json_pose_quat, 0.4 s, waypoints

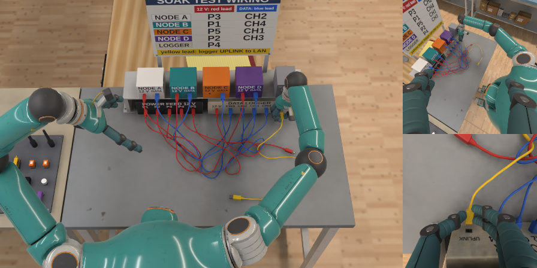R 571 -488 905, 7 5 -100, 0 100 5, 7, tips 0 -14 145, 12 11 146, -12 11 146. L 295 29 1414, 19 -60 -78, -95 -30 0, 126, tips 0 75 145, 12 -74 147, -12 -74 147. Base. Camera -349 -99 2433, 50 -5 -86, -12 -99 -2
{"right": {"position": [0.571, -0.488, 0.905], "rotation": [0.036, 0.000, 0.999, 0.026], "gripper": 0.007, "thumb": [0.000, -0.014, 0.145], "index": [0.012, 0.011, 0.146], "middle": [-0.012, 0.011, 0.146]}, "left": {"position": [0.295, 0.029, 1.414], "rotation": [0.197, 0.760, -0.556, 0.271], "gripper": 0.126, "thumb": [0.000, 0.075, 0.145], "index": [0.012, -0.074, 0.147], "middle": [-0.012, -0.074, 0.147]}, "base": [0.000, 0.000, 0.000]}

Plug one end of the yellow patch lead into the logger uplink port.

{"right": {"position": [0.587, -0.489, 0.906], "rotation": [0.044, -0.021, 0.998, 0.027], "gripper": 0.000, "thumb": [0.000, 0.004, 0.136], "index": [0.012, -0.003, 0.140], "middle": [-0.012, -0.003, 0.140]}}
